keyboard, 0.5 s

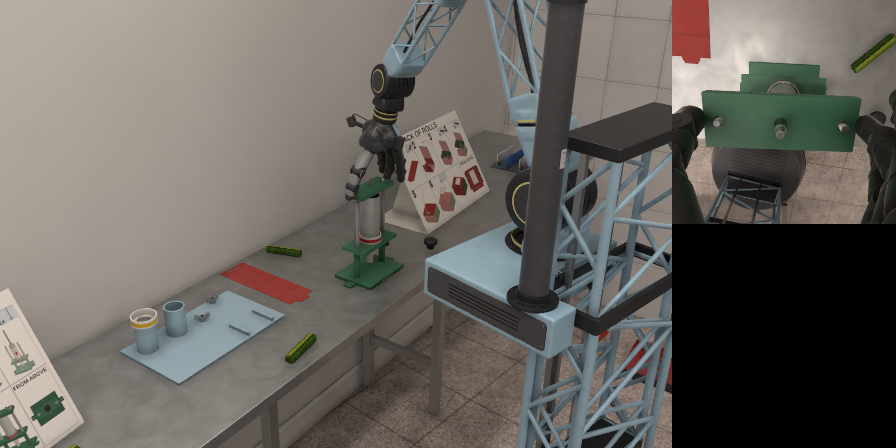R 81 685 1740, -17 98 12, 61 1 79, 137, tips 0 -84 176, 30 99 175, 0 77 178, -30 100 175. Base. Camera 1729, -1 42 91, 100 1 0

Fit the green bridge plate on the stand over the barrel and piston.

> f12 w1 x14
